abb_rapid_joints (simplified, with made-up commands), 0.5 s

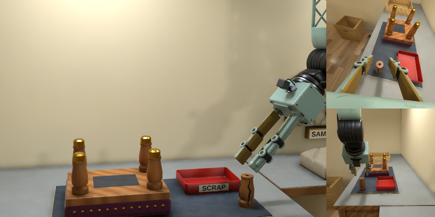R joints 63 38 143 109 43 1, 468 -387 942, 67 10 -74, 12 -99 -3, 64. Torso joints 149. Base. Camera 896 626 1268, -18 -97 -18, -98 18 1
MoveAbsJ [63.3,38.0,143.1,109.1,43.0,0.6], v10, fine, tool0;
g_MoveTo 64.2;
Set_torso [149.4];
Set_base [0.0,0.0,0.0];

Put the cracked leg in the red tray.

MoveAbsJ [62.9,37.5,143.7,111.1,41.6,-1.5], v20, fine, tool0;
